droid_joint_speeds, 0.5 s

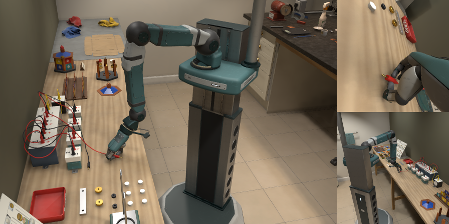R joints 27 70 114 -44 -28, 480 -219 -3, -2 -31 -95, 100 -9 1, 7, tips 17 28 106, 19 56 107, 6 43 74. Torso joints 828. Base. Camera 1353 645 947, -72 -47 -50, -55 83 1

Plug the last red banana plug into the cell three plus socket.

[0.00, 0.00, 0.00, 0.00, 0.00, 1.00, 0.001, 0.016, -0.007, 0.003, -0.013, -0.009, 0.000, 0.000, 0.000, 0.000, 0.000, 0.000, 0.000]
